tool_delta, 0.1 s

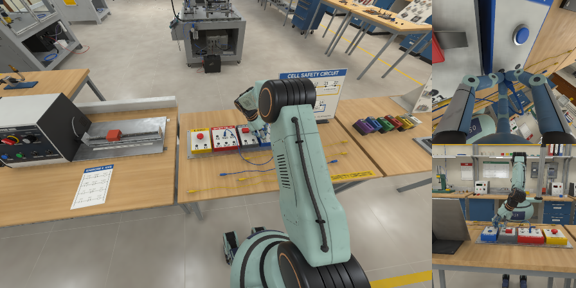R 273 646 520, 55 82 -17, 78 -58 -26, 6, tips 0 -8 143, 11 5 143, -11 4 143. Base. Camera 715, 0 81 58, 100 0 0

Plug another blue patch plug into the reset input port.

R500494506500500500494t500502499i482494489m519494489 B500500500
